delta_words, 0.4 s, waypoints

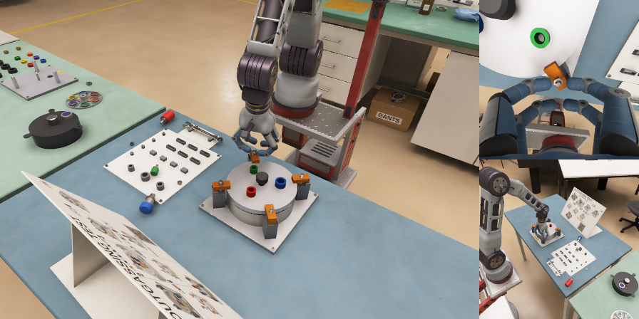R 62 574 730, 5 99 13, -93 0 38, 19, tips 19 -17 130, 18 18 131, -18 13 130, -18 -12 131. Base. Camera 665, 2 64 77, 100 -2 0

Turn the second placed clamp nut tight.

R left 18 near 1 ccw 54 close 1t500500501i500500500m500503500r500496500 B500501500
